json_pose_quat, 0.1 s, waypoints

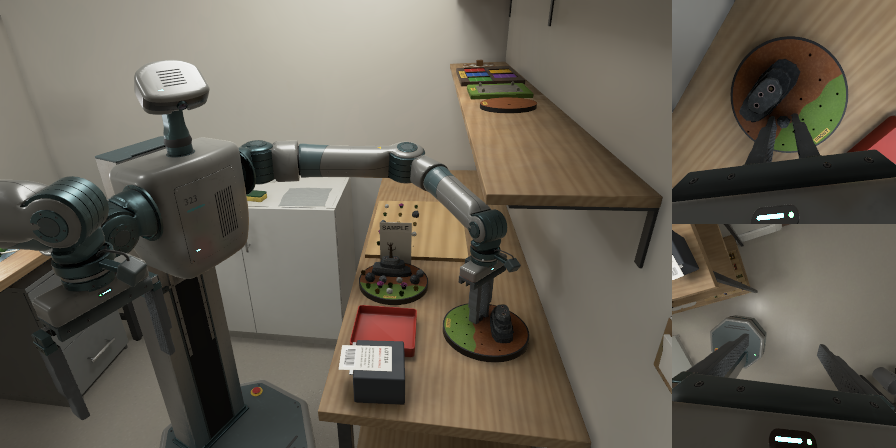R 433 -444 321, 0 0 -100, 0 -100 0, 128. L 729 300 34, 0 0 -100, -33 -94 0, 30. Base. Camera 975 -660 780, -52 73 -44, 83 55 -6
{"right": {"position": [0.433, -0.444, 0.321], "rotation": [0.001, -1.000, 0.000, 0.001], "gripper": 0.128}, "left": {"position": [0.729, 0.300, 0.034], "rotation": [0.002, -0.986, 0.166, 0.000], "gripper": 0.030}, "base": [0.000, 0.000, 0.000]}

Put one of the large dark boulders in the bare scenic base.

{"right": {"rotation": [0.001, -1.000, 0.000, 0.000]}, "left": {"position": [0.729, 0.300, 0.044]}}
